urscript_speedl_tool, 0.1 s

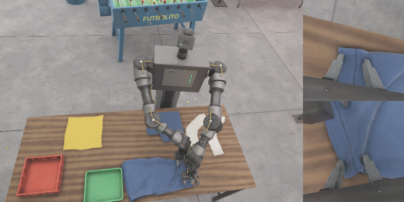R 326 1409 431, 5 93 -37, -99 0 -13, 42. L 361 1409 302, 4 95 -31, -99 0 -13, 42. Base. Camera 2239, 6 82 57, 100 -8 0

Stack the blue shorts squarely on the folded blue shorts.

speedl(in_tool([-0.003, -0.002, 0.014, 0.00, 0.00, 0.00]), a=5) # right
rq_move(158) # right
speedl(in_tool([-0.009, 0.004, 0.008, 0.00, 0.00, 0.00]), a=5) # left
rq_move(157) # left
set_base([0.000, 0.000, 0.00])
